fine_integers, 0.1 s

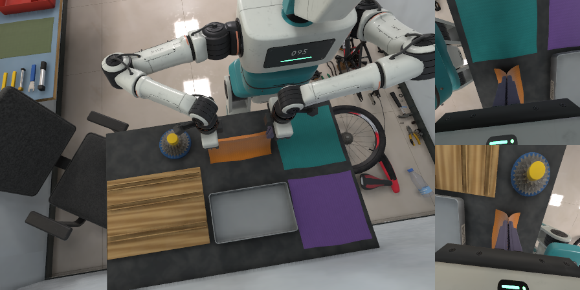R 315 -303 107, 0 4 -100, -100 0 0, 2. L 317 -87 106, -1 -3 -100, 100 -2 -1, 2. Base. Camera 604 -306 939, -32 2 -95, 15 99 -3
31452,-30313,10716,-21980,22068,390,241,31673,-8735,10573,22267,21901,-425,243,0,0,0

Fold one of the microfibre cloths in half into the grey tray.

32042,-30313,13016,-21938,22024,293,57,32361,-8736,12773,22225,21847,-311,139,-3,1,1
